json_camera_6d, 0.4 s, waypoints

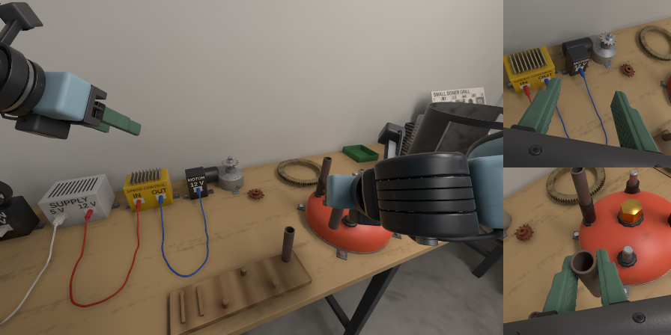R 178 51 397, 9 12 99, 99 5 -9, 21. L -229 -70 342, 20 14 97, 97 12 -22, 54. Base. Camera 436, 0 -86 -50
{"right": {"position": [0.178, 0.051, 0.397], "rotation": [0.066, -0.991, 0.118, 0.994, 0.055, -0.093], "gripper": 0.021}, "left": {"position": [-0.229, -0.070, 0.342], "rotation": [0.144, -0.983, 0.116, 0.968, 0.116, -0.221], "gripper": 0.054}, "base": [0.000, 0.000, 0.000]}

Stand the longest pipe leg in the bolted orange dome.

{"right": {"position": [0.238, 0.015, 0.427], "rotation": [0.073, -0.991, 0.115, 0.993, 0.061, -0.102], "gripper": 0.000}, "left": {"position": [-0.229, -0.070, 0.341], "rotation": [0.144, -0.983, 0.116, 0.968, 0.116, -0.221], "gripper": 0.054}, "base": [0.000, 0.000, 0.000]}
